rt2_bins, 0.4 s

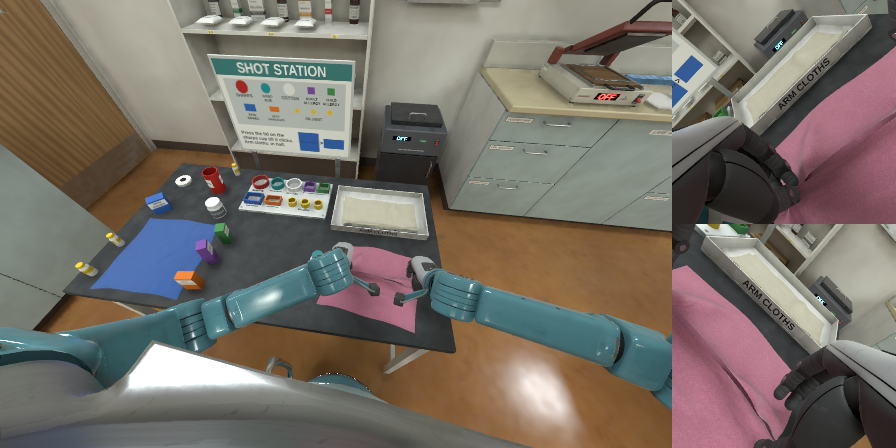R 414 -127 40, 0 0 -100, 100 7 0, 42, tips 15 18 124, 21 75 126, 4 75 125. L 409 60 46, 0 0 -100, -100 -8 0, 0, tips 16 -46 122, 20 -60 125, 4 -56 123. Base. Camera 125 17 608, 61 14 -78, 22 -98 0

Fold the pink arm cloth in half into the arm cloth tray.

0 128 128 117 128 128 128 143 128 128 128 128 128 128 128 128 128 128 128 128 128 128 128 255 128 128 128 128 128 128 128 128 128 128 128 128
